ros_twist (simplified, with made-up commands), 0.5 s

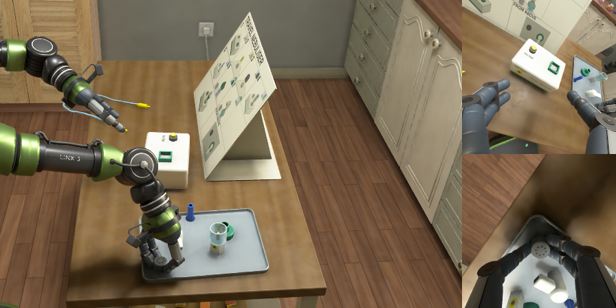R 415 -382 23, 0 1 -100, -26 97 1, 21, tips 0 -19 145, 12 19 146, -12 19 147. L 506 -24 152, 56 -43 -71, -27 -90 33, 90, tips 0 54 146, 12 -53 146, -12 -53 146. Base. Camera -55 -1148 980, 52 62 -59, 79 -61 6

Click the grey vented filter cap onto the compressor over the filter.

right_twist: {linear: {x: 0.063, y: 0.084, z: 0.099}, angular: {x: -0.01, y: -0.01, z: 0.37}}
right_gripper: {position: 0.006}
right_thumb: {thumb_x: 0.000, thumb_y: 0.000, thumb_z: 0.000}
right_index: {index_x: 0.000, index_y: 0.000, index_z: 0.000}
right_middle: {middle_x: 0.000, middle_y: 0.000, middle_z: 0.000}
left_twist: {linear: {x: 0.000, y: 0.000, z: 0.000}, angular: {x: 0.00, y: 0.00, z: 0.00}}
left_gripper: {position: 0.090}
left_thumb: {thumb_x: 0.000, thumb_y: 0.000, thumb_z: 0.000}
left_index: {index_x: 0.000, index_y: 0.000, index_z: 0.000}
left_middle: {middle_x: 0.000, middle_y: 0.000, middle_z: 0.000}
cmd_vel: {linear: {x: 0.000, y: 0.000}, angular: {z: 0.000}}
